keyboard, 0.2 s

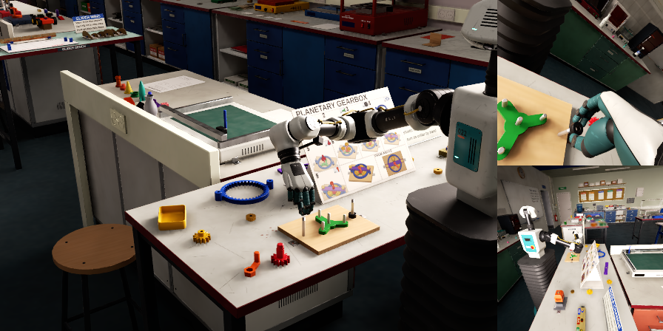R 134 783 1556, 0 100 0, 33 0 -94, 17, tips 15 29 124, 24 61 125, 7 62 125, -10 43 56, -22 42 51. Base. Camera 885, -1 38 92, 100 3 0

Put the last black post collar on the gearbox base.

> f2 x15
